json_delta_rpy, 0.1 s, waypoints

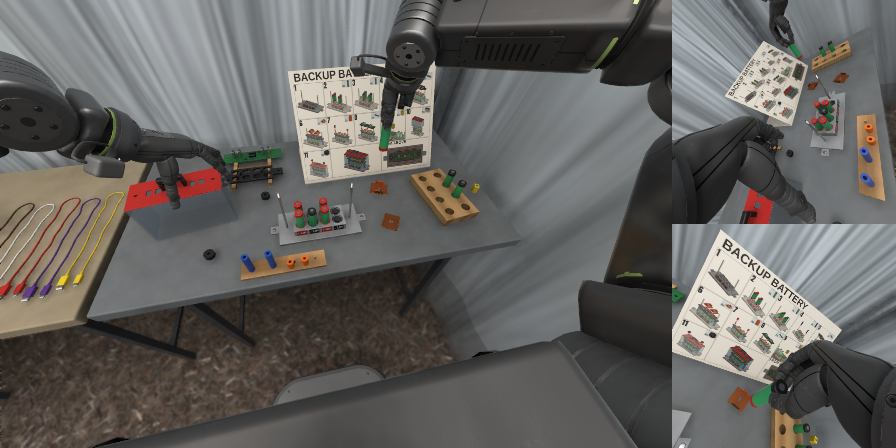R 577 -215 242, -1 -1 -100, 94 -34 -1, 13, tips 13 26 104, 20 52 105, 4 52 105, -9 36 47, -18 35 43. L 462 160 227, 0 0 -100, -71 70 0, 81, tips 13 10 103, 18 -89 104, 3 -90 105, -11 -90 102, -24 -88 86. Base. Camera 127 -14 508, 59 -12 -80, -19 -98 0

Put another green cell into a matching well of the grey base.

{"right": {"position": {"x": 11.4, "y": 58.9, "z": 10.0}, "rotation": {"roll": 0.3, "pitch": -0.5, "yaw": -0.3}, "grip": 0.00, "thumb": {"thumb_x": 1.1, "thumb_y": 15.3, "thumb_z": -4.8}, "index": {"index_x": -1.5, "index_y": -7.4, "index_z": -2.3}, "middle": {"middle_x": 0.0, "middle_y": -8.6, "middle_z": -3.8}, "ring": {"ring_x": 0.7, "ring_y": -0.7, "ring_z": 0.5}, "little": {"little_x": 0.5, "little_y": -0.8, "little_z": 0.0}}, "left": {"position": {"x": -0.3, "y": 0.4, "z": -0.1}, "rotation": {"roll": -0.1, "pitch": -0.1, "yaw": 0.3}}, "base": {"forward": 0.4, "left": 0.1, "turn_left": 0.0}}
